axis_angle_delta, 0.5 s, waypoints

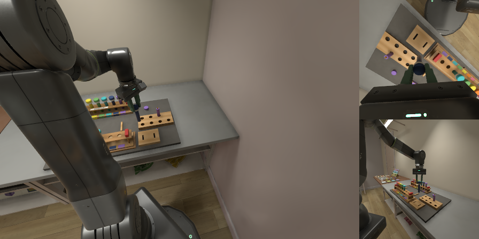R 391 -303 206, 0 0 -100, -18 98 0, 29. Base. Camera -114 -61 654, 48 -51 -71, -73 -68 0

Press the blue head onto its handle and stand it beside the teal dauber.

position: 5.0 14.7 -2.2; rotation: 0.06 0.00 1.00 7.5; gripper: 1.8
base: 0.0 0.0 0.0
